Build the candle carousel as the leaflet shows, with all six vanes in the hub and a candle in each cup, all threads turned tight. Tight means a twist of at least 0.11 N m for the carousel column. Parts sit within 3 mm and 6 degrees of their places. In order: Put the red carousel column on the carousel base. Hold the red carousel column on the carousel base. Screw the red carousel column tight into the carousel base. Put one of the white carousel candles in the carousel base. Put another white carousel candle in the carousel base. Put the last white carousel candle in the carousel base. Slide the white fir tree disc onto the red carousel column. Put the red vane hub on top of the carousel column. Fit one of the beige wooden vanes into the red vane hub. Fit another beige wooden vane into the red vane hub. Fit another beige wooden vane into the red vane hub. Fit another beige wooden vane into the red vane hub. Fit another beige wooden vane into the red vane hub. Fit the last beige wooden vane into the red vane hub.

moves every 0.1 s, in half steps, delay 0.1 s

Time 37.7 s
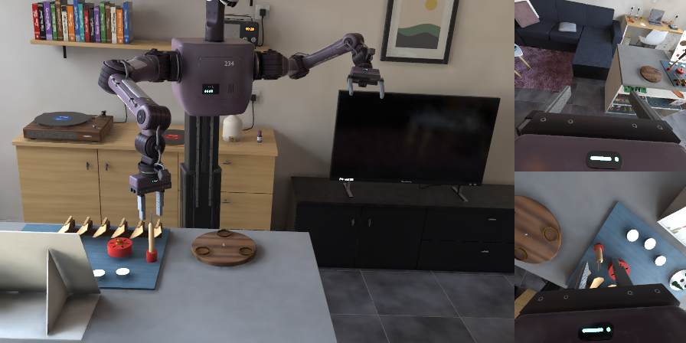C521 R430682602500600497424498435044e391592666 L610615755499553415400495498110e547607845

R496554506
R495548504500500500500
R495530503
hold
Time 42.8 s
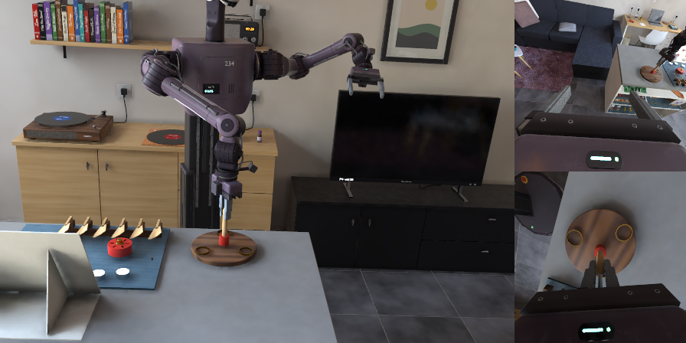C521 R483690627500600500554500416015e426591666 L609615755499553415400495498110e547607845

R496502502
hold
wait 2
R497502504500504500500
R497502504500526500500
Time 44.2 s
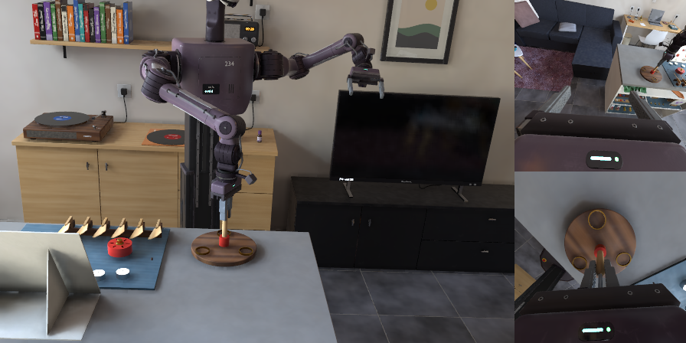C521 R483690626500600500446500416015e425597665 L609615755499553415400495498110e547607845

R497502504500602500500e505504502
R497502504500602500500e505504502
R497502504500602500500e507500501
R498502505500604500500e505502502
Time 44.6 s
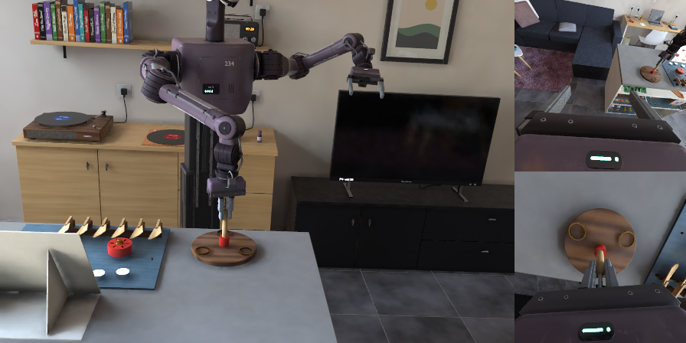C521 R483690626500600500402500478015e425597665 L609615755499553415400495498110e547607845

R498502505500604500500e506502499
R498502505500602500500e506504499
R500502504500602500500e509502500
R500502504500602500500
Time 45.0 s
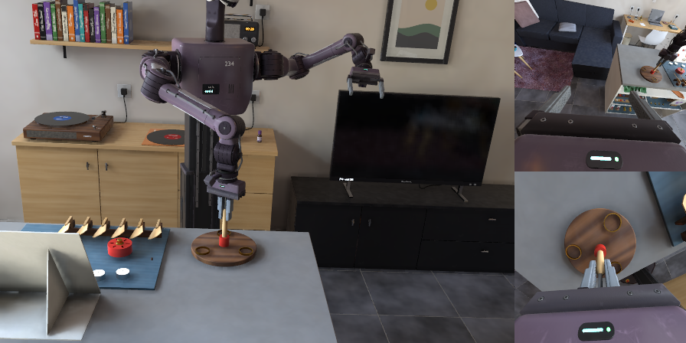C521 R483691626500600500416500554015e424597665 L609615755499553415400495498110e547607845

R500502504500602500500e507506501
R499502503500602500500e508498503
R499502503500602500500e507502501
R499502503500604500500e507500501
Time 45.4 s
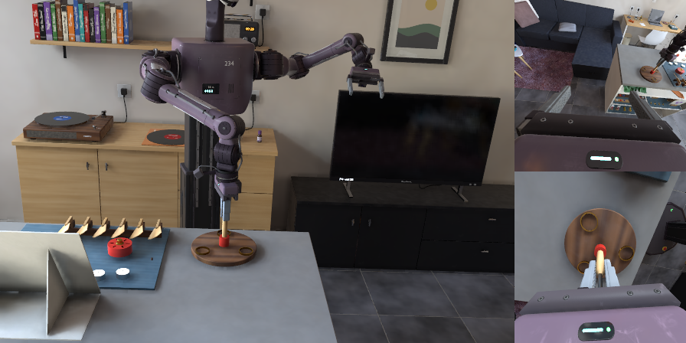C521 R483691626500600500478500598015e425597665 L609615755499553415400495498110e547607845

R499502503500604500500e507502501
R499502503500602500500e505506502
R499502503500602500500e507504501
R499502503500602500500e509498500
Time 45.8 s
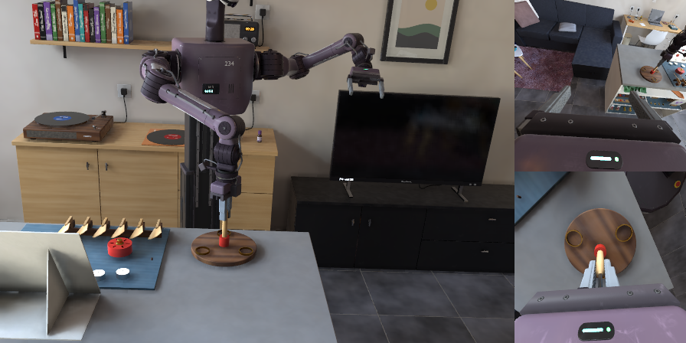C521 R483691626500600500554500584015e424597665 L609615755499553415400495498110e547607845

R499502503500600500500
R499502503500586500500e506512499
R499502503500564500500
R499502503500536500500
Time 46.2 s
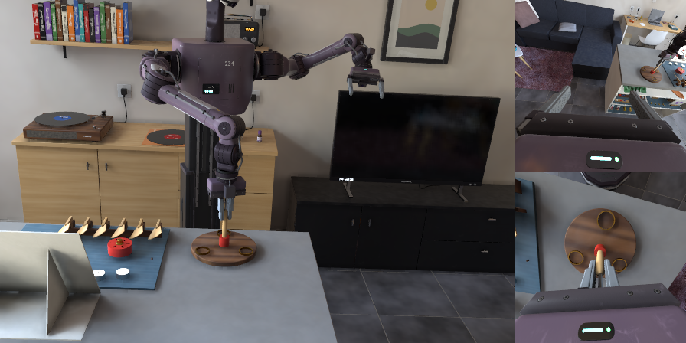C521 R483691627500600500596500527015e424598665 L609615755499553415400495498110e547607845

hold
hold
R498498501
hold
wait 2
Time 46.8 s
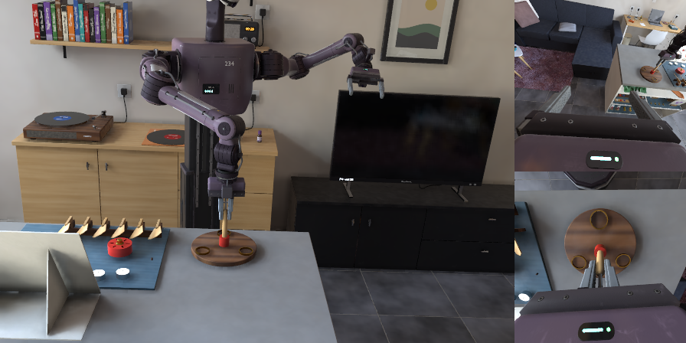C521 R483691626500600500599500511015e424598665 L609615755499553415400495498110e547607845

R496498502
hold
hold
hold
R496498502500500500512
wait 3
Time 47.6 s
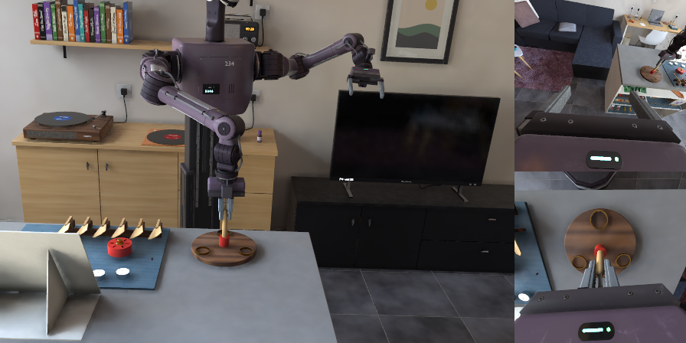C521 R483691626500600500599500511015e424598665 L609615755499553415400495498110e547607845

hold
hold
hold
R499500503500484500500
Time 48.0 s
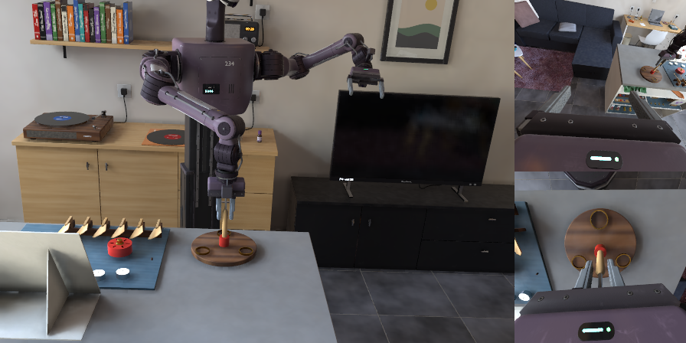C521 R483691626500600500599500511027e424598665 L609615755499553415400495498110e547607845

R499502503500456500500
R499502503500426500500
R496500502500404500500
R496498502500394500500e513474498
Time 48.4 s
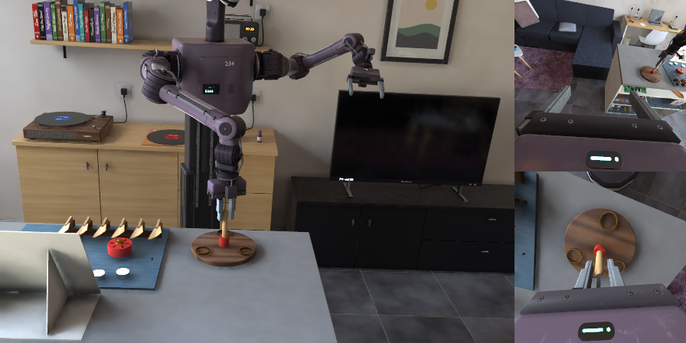C521 R483691627500600500586500551027e425597665 L609615755499553415400495498110e547607845

R496498502500390500500
R496498502500390500500
R496498502500390500500
R496498502500390500500
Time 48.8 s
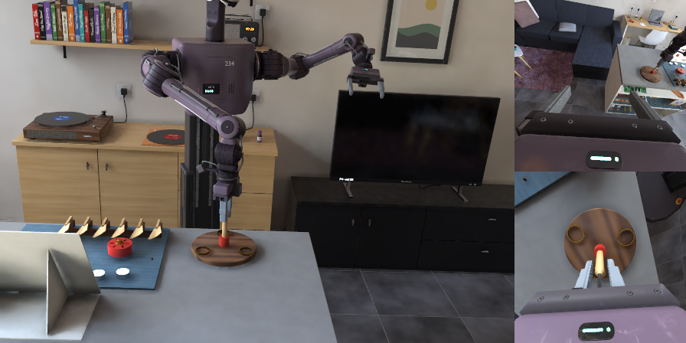C521 R483691627500600500519500598027e426592666 L609615755499553415400495498110e547607845

R496498502500390500500
R496498502500390500500e508496503
R498498501500390500500e502508499
R496500502502392499500e502508499
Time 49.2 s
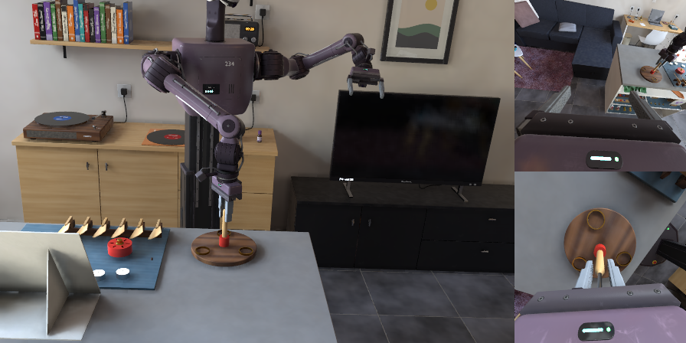C521 R483691627499600500439500579027e428588666 L609615755499553415400495498110e547607845

R496500502500390500500e505498502
R496500502500390500500e504500500
R498496501500390500500e502502499
R498498501500390500500e502502499
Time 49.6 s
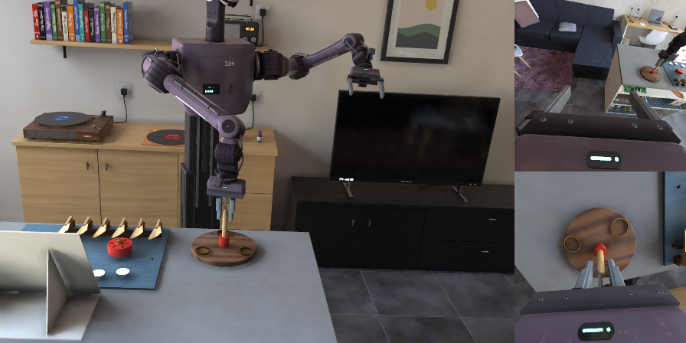C521 R483691627500600500400500507027e428588666 L609615755499553415400495498110e547607845

R496500502500390500500e505500502
R496498502500390500500e505498502
R496498502500390500500e502504499
R498498501502390499500e504504500
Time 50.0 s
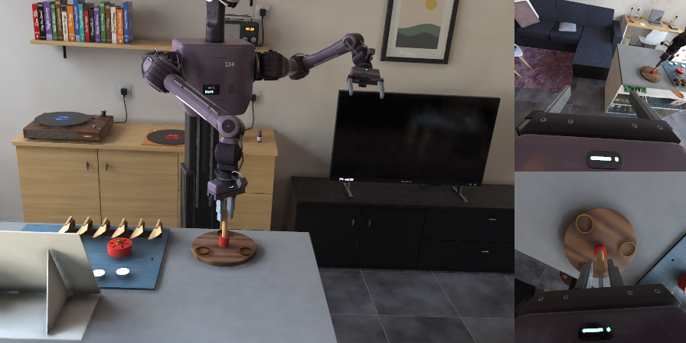C521 R483691627500600500429499429027e428588666 L609615755499553415400495498110e547608845

R496500502502390499500e504502500
R496500502500390500500e505500502
R498498501500390500500e504504500
R497498504500402500500
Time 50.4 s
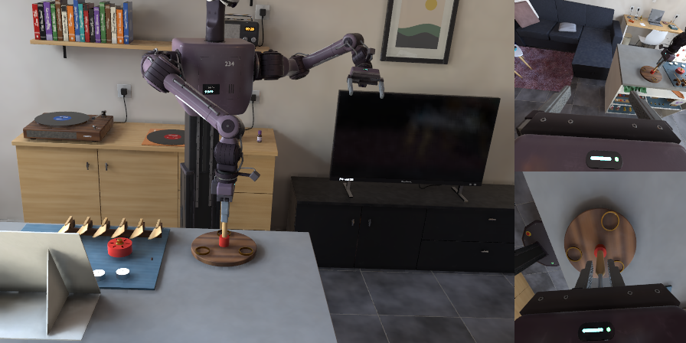C521 R483691627500600500506500400027e428588666 L609615755499553415400495498110e547607845

R496498502500420500500e502500499
R497500504500448500500
hold
R498498501500496500500
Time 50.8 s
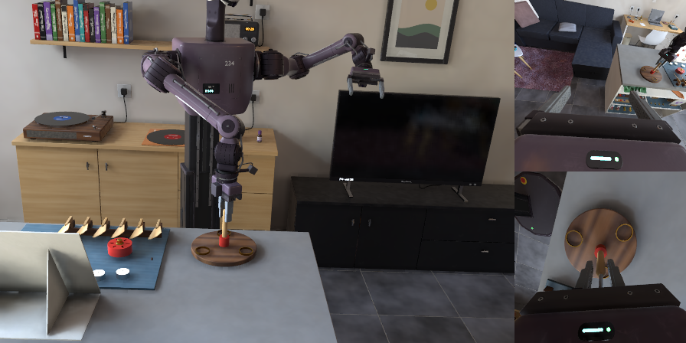C521 R483691627500600500554500416027e428588666 L609615755499553415400495498110e547607845

hold
R496498502500500500473
hold
hold
L496498502
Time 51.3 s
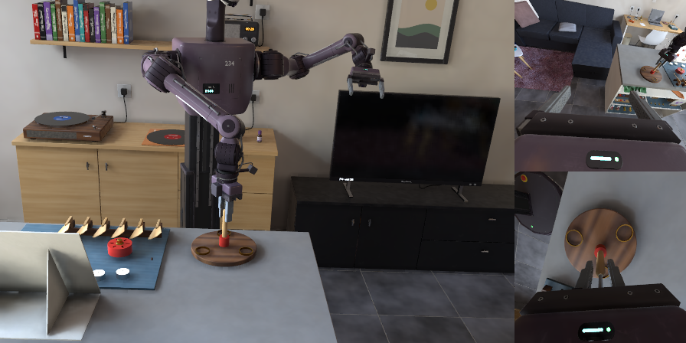C521 R483691627500600500555500417027e428588666 L609615755499553415400495498110e547607845

hold
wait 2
R496500502
R496502502
R496502502500518500500
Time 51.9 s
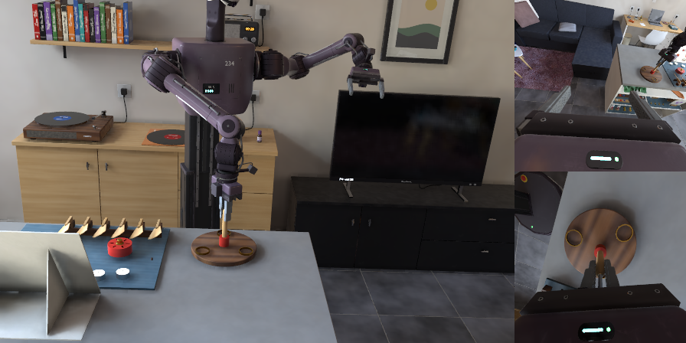C521 R483691626500600500555500416015e428588666 L609615755499553415400495498110e547607845

R496502502500542500500
R496502502499568498500
R496502502499590498500
R496502502500600500500
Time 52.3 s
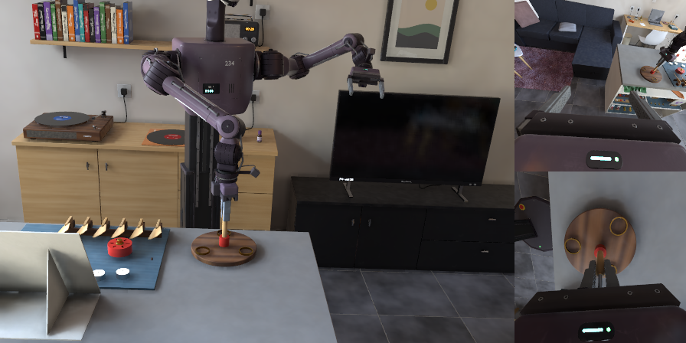C521 R483691626500600500519500402015e427590666 L609615755499553415400495498110e547607845

R497502504500602500500
R497502504499602498500
R497502504499604498500
R497502504500604500500e504514503
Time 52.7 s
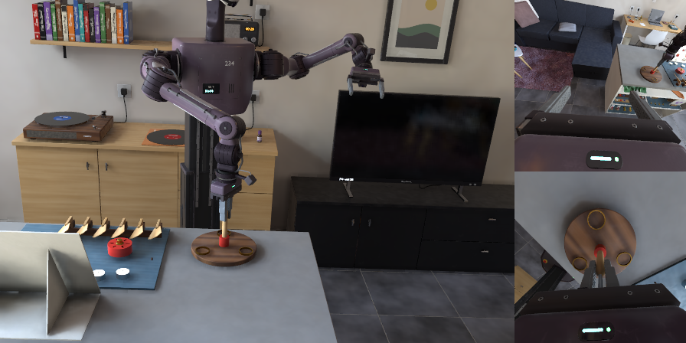C521 R483691626500600500445500417015e425595665 L609615755499553415400495498110e547607845

R497502504500602500500e506502504
R497502504500602500500
R497502504500604500500e505506502
R497502504500604500500e506498504
